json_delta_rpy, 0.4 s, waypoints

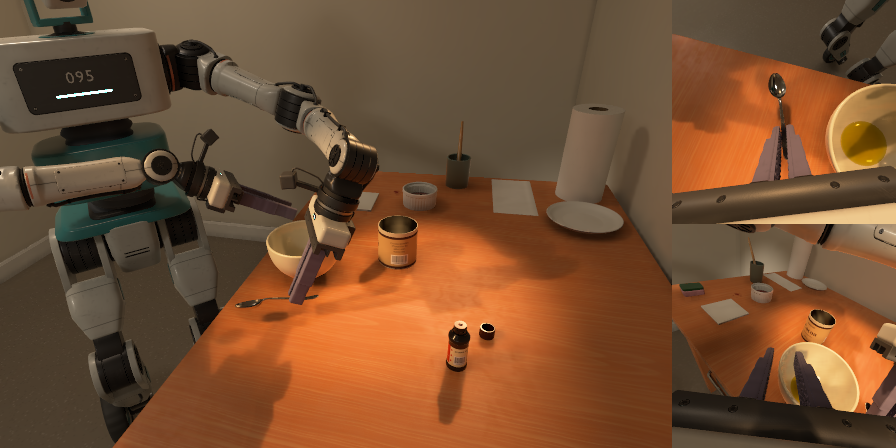R 394 305 116, 16 85 -50, 99 -13 9, 33. L 579 238 45, -13 -40 -91, -95 32 -1, 9. Camera 1158 26 508, -78 40 -47, 48 88 -5

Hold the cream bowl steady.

{"right": {"position": {"x": 2.1, "y": 6.0, "z": -19.6}, "rotation": {"roll": 7.8, "pitch": -2.7, "yaw": 0.3}}, "left": {"position": {"x": 6.6, "y": 11.9, "z": 77.3}, "rotation": {"roll": 3.7, "pitch": -0.5, "yaw": -5.7}, "grip": 0.00}}
